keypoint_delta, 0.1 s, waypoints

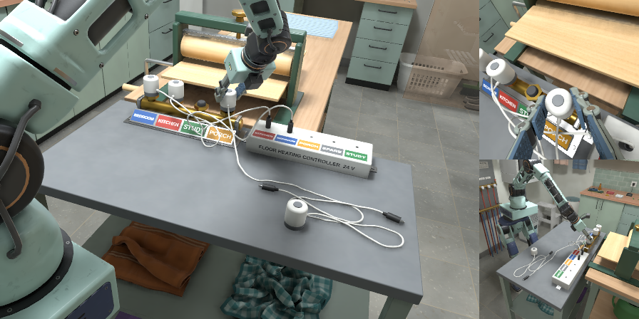R 6 419 954, -27 75 60, 91 -1 42, 40. Base. Camera 538, 4 55 84, 100 -8 0

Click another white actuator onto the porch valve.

R499512500536500515465502482 B500500500
